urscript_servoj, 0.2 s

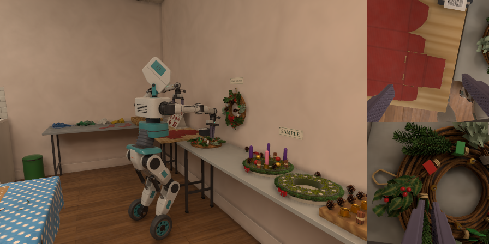R joints 87 7 -104 28 -79 93 -56, 592 -194 58, -20 -10 -98, -96 23 17, 14. L joints 118 36 -95 84 -69 103 -130, 484 194 316, 0 0 -100, 0 -100 0, 128. Torso joints 294. Base. Camera -1055 -1729 535, 63 76 -14, 77 -64 -2
servoj([1.5178, 0.1161, -1.8235, 0.4964, -1.3844, 1.6215, -0.9761]) # right
rq_move(228) # right
servoj([2.0521, 0.6227, -1.6539, 1.4738, -1.1965, 1.8038, -2.2621]) # left
rq_move(0) # left
set_torso([0.294])
set_base([0.000, 0.000, 0.0000])

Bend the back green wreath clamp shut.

servoj([1.5577, 0.2192, -1.8107, 0.6860, -1.3852, 1.5724, -0.8851]) # right
servoj([2.0528, 0.6223, -1.6537, 1.4754, -1.1962, 1.8038, -2.2601]) # left
